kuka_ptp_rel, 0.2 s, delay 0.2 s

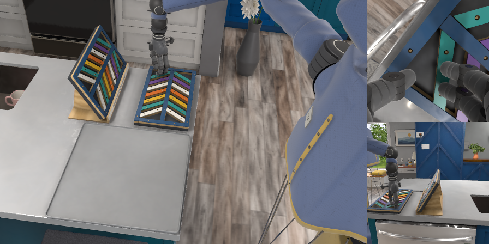R joints 104 67 -127 75 -68 12 -28, 720 -770 975, -1 1 -100, -59 80 1, 30, tips 0 -28 177, 15 25 178, -15 25 178. Torso joints 844. Base. Camera 483 885 2149, 4 -74 -67, -99 -11 6

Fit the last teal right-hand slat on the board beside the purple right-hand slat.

PTP_REL {A1 3.04, A2 1.13, A3 1.16, A4 1.73, A5 -3.94, A6 -0.67, A7 -0.05}
GRIP(70.8)
SET_index({index_x 0.0, index_y -3.2, index_z -0.1})
SET_middle({middle_x 0.0, middle_y -3.2, middle_z -0.1})
